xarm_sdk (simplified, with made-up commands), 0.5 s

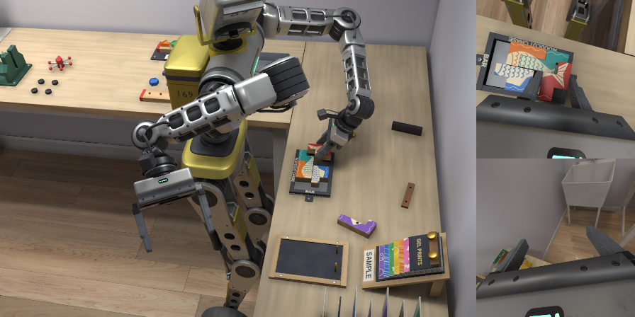R 83 -615 436, 45 -77 -46, -87 -50 -2, 110. L 291 62 60, -53 -1 -85, -2 100 0, 48. Base. Camera 380 -1206 1250, -20 69 -69, 98 21 -7
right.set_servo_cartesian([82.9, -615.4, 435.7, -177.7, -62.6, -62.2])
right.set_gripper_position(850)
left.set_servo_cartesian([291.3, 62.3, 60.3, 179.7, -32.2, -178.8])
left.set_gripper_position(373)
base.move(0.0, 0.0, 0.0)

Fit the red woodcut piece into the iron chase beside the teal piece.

right.set_servo_cartesian([82.9, -615.5, 435.3, -177.6, -62.6, -62.3])
left.set_servo_cartesian([290.3, 60.0, 56.6, 180.0, -31.6, -179.0])
left.set_gripper_position(296)
